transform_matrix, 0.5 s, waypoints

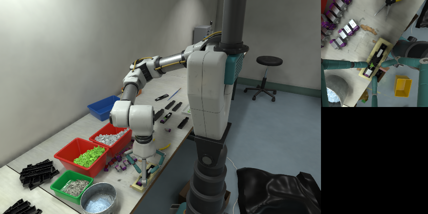R 219 117 14, 3 0 -100, -100 1 -3, 41, tips 0 -27 168, 23 14 167, -23 14 167. Base. Camera -105 569 657, 42 -76 -50, -88 -47 -2
matrix: -0.009 -1.000 0.026 0.219 -1.000 0.009 0.000 0.117 0.000 -0.026 -1.000 0.014; gripper: 0.041; thumb: 0.000 -0.027 0.168; index: 0.023 0.014 0.167; middle: -0.023 0.014 0.167
base: 0.000 0.000 0.000

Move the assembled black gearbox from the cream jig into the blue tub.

matrix: -0.011 -1.000 0.024 0.219 -1.000 0.011 0.000 0.117 -0.001 -0.024 -1.000 -0.004
